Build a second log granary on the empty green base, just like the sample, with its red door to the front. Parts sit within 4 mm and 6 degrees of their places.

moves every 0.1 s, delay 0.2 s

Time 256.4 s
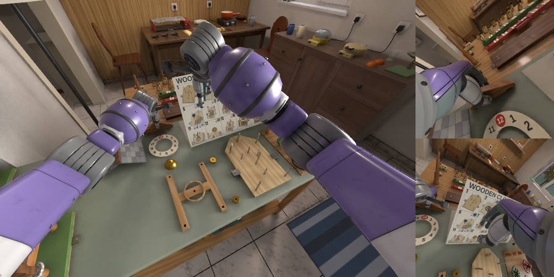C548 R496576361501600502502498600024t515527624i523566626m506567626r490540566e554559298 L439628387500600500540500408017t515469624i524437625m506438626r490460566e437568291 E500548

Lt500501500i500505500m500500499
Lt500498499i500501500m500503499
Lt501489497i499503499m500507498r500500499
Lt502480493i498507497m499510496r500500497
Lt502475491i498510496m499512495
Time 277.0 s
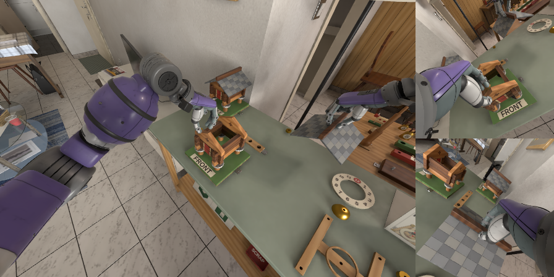C548 R610587348500600500433500574008t516535624i523559626m506558626r490543556e616552261 L496586340498600497424497435024t515473624i523434625m506434625r490460566e425570286 E500548

R461480501e500496503 L443498497501500499500
R450490502t502523491i498486495 L444502497e463492473
R445493502 L442505497
R444493502 L443507498500500500500
R445495501 L445509498501500500500
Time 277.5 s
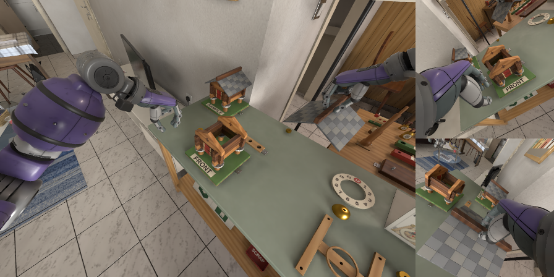C548 R592572348500600500433500574008t516535624i523559626m506558626r490543556e616549264 L464585338499600499424499435024t515473624i523434625m506434625r490460566e401567270 E500548

R444495502 L452507498
R444496502 L464505498
R445498502 L479503499500500500500
R446501502 L492501500
R445504501
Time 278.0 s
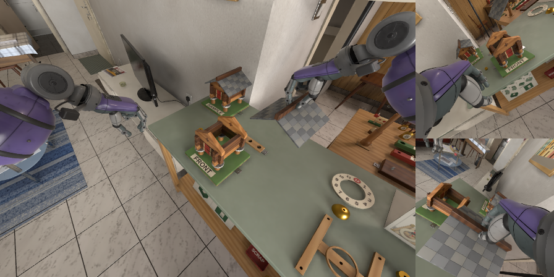C548 R562570349500600500433500574008t516535624i523558626m506558626r490543556e608553274 L439588337500600500424500435024t515473624i523434625m506434625r490460566e392563259 E500548

R443505501t501523491i498486494 L500500500
R444505502
R444505502501501500500
R448506501
R452509501e473504516
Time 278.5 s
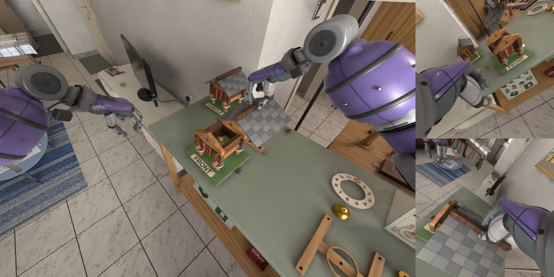C548 R532572350500600500433500574008t515534624i523558626m506558626r490543556e593557285 L438588337500600500424500435024t515473624i523434625m506434625r490460566e392563259 E500548

R463514501
R480520501
R491523500
R497519500
R500512499
